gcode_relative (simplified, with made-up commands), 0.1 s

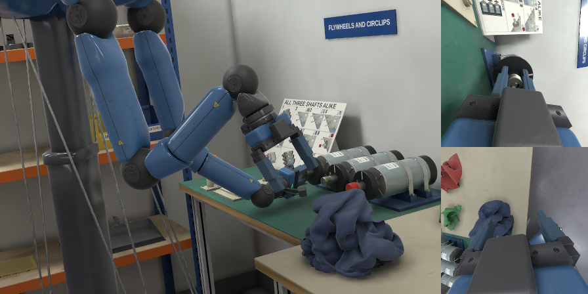R 506 -306 260, 43 -9 -90, -65 -72 -24, 94. L 491 452 80, 59 80 11, 19 -27 94, 29. Camera 595 -1547 562, -19 97 -18, 98 17 -11

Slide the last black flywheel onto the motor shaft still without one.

T1 G91 G1 X0.3 Y0.2 Z0.0
T2 G91 G1 X-0.8 Y-0.5 Z-0.9 A-0.2 B0.3 C0.0 S49.9
